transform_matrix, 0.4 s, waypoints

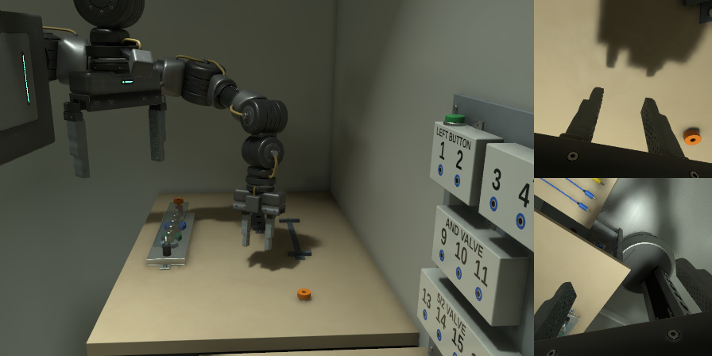R 419 -223 356, 0 0 -100, -59 -80 0, 110. L 573 183 68, -5 -14 -99, 95 -32 -1, 43. Base. Camera 654 -881 517, -5 96 -27, 100 6 0
right matrix: 0.804 -0.594 -0.002 0.419 -0.594 -0.804 -0.003 -0.223 0.000 0.003 -1.000 0.356; gripper: 0.110
left matrix: 0.315 0.948 -0.053 0.573 0.938 -0.319 -0.137 0.183 -0.146 -0.006 -0.989 0.068; gripper: 0.043
base: 0.000 0.000 0.000

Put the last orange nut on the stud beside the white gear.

right matrix: 0.804 -0.594 -0.003 0.419 -0.594 -0.804 -0.002 -0.223 -0.001 0.003 -1.000 0.356
left matrix: -0.386 0.920 0.071 0.639 0.906 0.392 -0.161 0.100 -0.176 0.002 -0.984 0.059
